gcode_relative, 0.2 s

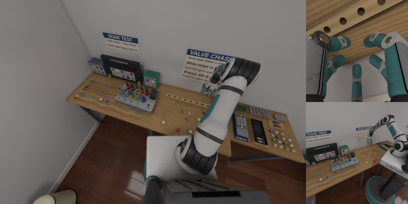R 602 -322 157, 0 0 -100, 98 -18 0, 45, tips 0 -31 147, 30 -10 147, 18 25 147, -18 25 146, -29 -9 146. Base. Camera 13 184 913, 55 -1 -84, -2 -100 0

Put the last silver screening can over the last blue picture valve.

G91 G1 X-0.6 Y-47.0 Z-6.8 A-0.2 B-0.3 C-3.0 S45.5
